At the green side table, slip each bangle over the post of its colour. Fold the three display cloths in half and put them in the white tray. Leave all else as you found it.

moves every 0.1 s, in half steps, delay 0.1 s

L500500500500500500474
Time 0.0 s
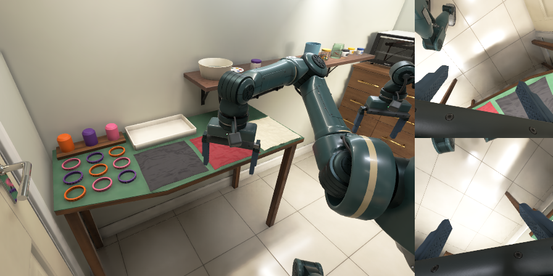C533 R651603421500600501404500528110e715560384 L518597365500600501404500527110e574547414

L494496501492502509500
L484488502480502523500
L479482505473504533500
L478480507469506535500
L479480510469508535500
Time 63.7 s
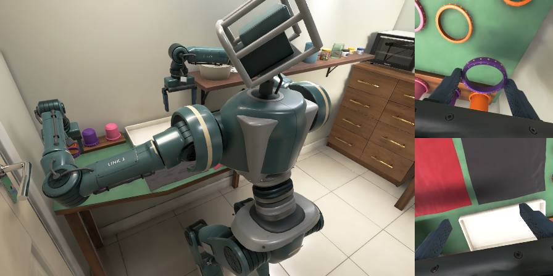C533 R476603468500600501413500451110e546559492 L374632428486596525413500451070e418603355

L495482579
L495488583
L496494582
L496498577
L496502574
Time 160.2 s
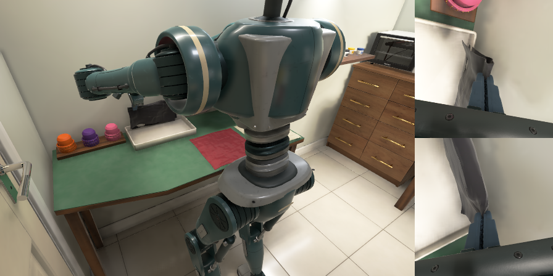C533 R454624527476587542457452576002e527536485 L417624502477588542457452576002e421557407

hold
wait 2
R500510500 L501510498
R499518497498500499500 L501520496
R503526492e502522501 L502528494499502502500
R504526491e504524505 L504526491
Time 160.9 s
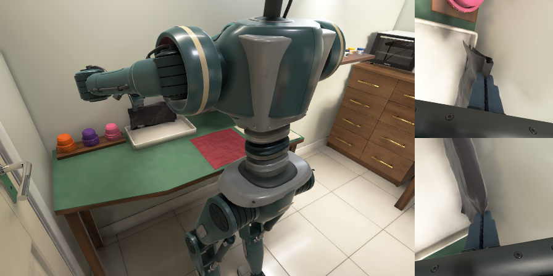C533 R454626527476588541457452577002e527539484 L417627502477588542457452576002e422559407

R508524488e504520508 L506524487500500500500
R509518487e504512508 L506520487
R507516486e504506505 L506516487
R506514487e506508506 L507512490
R506512487498500499500e506510506 L506512487
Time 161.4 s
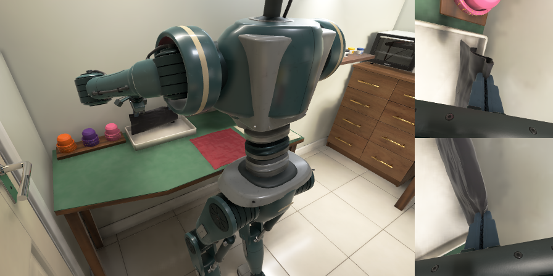C533 R455632523476588541457452577002e529542486 L418633498477588542457452576002e421561405

R508512488e508506506 L506514487
R509514487e507504504 L507516486
R508518484e507508504 L507516486498500499500
R508518484e505508503 L508516484
R508516484e504512505 L510516485
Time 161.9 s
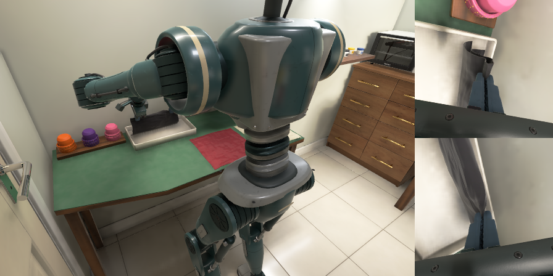C533 R457636520477588541457453577002e530544487 L420636495477588541457453577002e421562403

R510516485e508508506 L508518484
R509518482e508512506 L508518484
R508518484e505512503 L508518484
R508518484498500499500e502512501 L508518484
R507510490e503506502 L507512490
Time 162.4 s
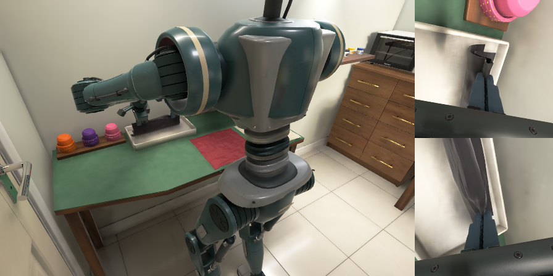C533 R460640516477588541457453577002e532547488 L423641491477588541457453577002e420565400

hold
L500500500
hold
R500502500 L500500500
R504508493 L504506493497500501500
R507514486e503512502 L507512486
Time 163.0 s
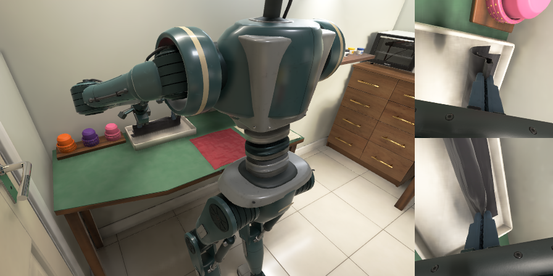C533 R460642514477589540457454577002e532547488 L423642490477588541457453577002e420565400

R511518481e507518504 L509516482
R511518481e509514504 L511518481
R511518481e503514502 L511518481
R511516481e509514504 L511516481
R512516482e511514505 L511516481
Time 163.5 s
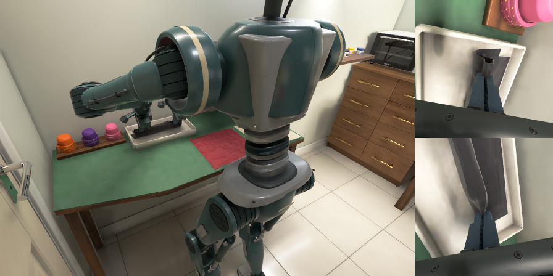C533 R463646509477589540456454577002e534551489 L426646485477589540457454577002e420567397

R511514483e505516503 L509514482
R511514481e508516503 L509514482
R511512481e509516504 L509512482498500499500
R509510482e509514504 L511512481
R511510483e509514504 L511510481
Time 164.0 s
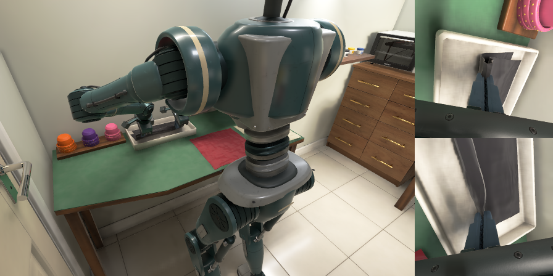C533 R466649505477589540456454577002e537555490 L429649480478589540457455578002e420568394

R511508483e508510503 L509508482
R509506482498500499500 L508506484
R508504484 L510506485
R508504484 L507504486
L504502491
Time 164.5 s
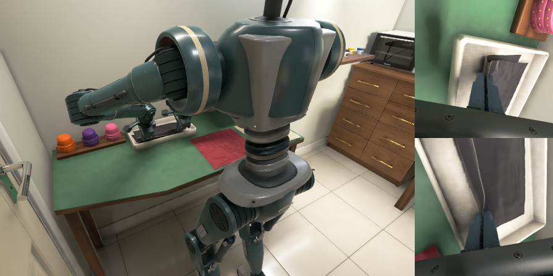C533 R468651501477589540456455578002e538556491 L431651476478589539456455578002e419569391

hold
hold
L500500500
hold
L500500500500500500514
L500500500
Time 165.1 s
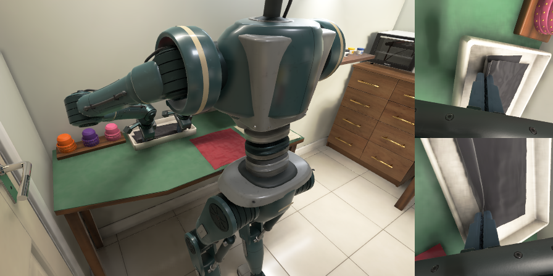C533 R469651500478589539456455578002e538556491 L432651475478589539456455578004e419569391

hold
hold
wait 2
L500492500
L500484500500498500500
L497478505
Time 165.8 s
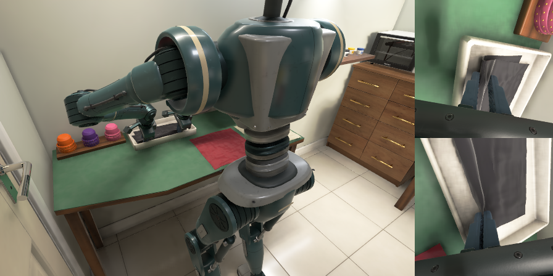C533 R469651500478589539456455578002e538556491 L432650475478589539456455578016e419569391

L495480511
L489486517
L487492520
L484496523
L484502523
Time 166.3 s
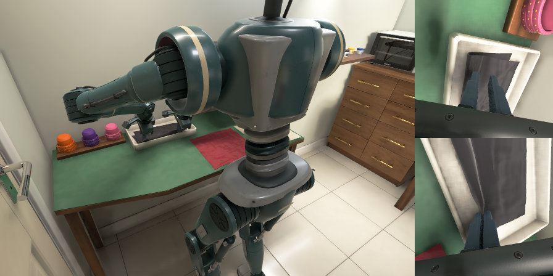C533 R469651500478589540456455578002e538556491 L429647479477589539456455578016e419567393

L485508522
L489510519
L490512515
L492512512
L496510507
